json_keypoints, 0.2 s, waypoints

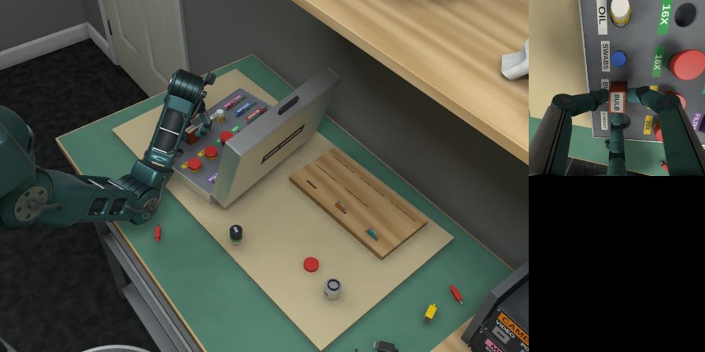R 574 82 940, 12 7 -99, -58 -80 -12, 22, tips 0 -19 152, 18 10 152, -16 9 152. Base. Camera -150 -642 1900, 55 37 -75, 58 -82 1
{"arm": {"points": [559.9, 73.9, 1058.7, 586.0, 98.7, 942.3, 561.9, 65.2, 937.2], "thumb": [0.0, -18.8, 151.6], "index": [17.7, 10.2, 151.9], "middle": [-15.6, 9.0, 152.1]}, "base": [0.0, 0.0, 0.000]}

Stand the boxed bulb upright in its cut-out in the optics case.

{"arm": {"points": [559.4, 72.8, 1051.2, 582.0, 93.1, 934.3, 566.0, 70.9, 930.6], "thumb": [0.0, -11.8, 148.8], "index": [7.7, 3.3, 146.9], "middle": [-4.6, 4.0, 147.1]}}
